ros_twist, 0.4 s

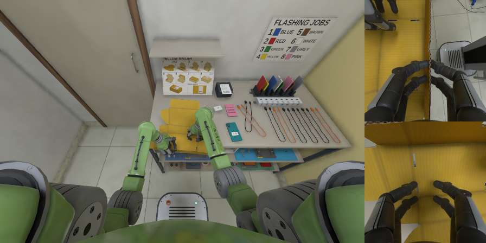R 493 -83 43, 2 10 -99, 13 99 10, 31, tips 18 -23 147, 18 25 147, -18 24 147, -18 -24 147. L 410 60 50, -3 -44 -90, -99 12 -3, 0, tips 18 13 145, 18 1 142, -18 -1 143, -18 11 142. Base. Head 0 56. Camera 107 2 807, 56 0 -83, 0 -100 0

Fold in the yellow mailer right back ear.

right_twist: {linear: {x: 0.012, y: -0.176, z: 0.004}, angular: {x: 1.04, y: -0.16, z: -0.08}}
right_gripper: {position: 0.016}
right_thumb: {thumb_x: 0.000, thumb_y: 0.008, thumb_z: -0.002}
right_index: {index_x: 0.000, index_y: -0.009, index_z: -0.004}
right_middle: {middle_x: 0.000, middle_y: -0.012, middle_z: -0.003}
right_ring: {ring_x: 0.000, ring_y: 0.011, ring_z: -0.003}
left_twist: {linear: {x: 0.004, y: -0.027, z: 0.002}, angular: {x: -0.01, y: 0.00, z: 0.25}}
left_gripper: {position: 0.000}
left_thumb: {thumb_x: 0.000, thumb_y: 0.000, thumb_z: 0.000}
left_index: {index_x: 0.000, index_y: 0.000, index_z: 0.000}
left_middle: {middle_x: 0.000, middle_y: 0.000, middle_z: 0.000}
left_ring: {ring_x: 0.000, ring_y: 0.000, ring_z: 0.000}
cmd_vel: {linear: {x: 0.000, y: 0.000}, angular: {z: 0.000}}
head: {pan: 0.00, tilt: 0.00}
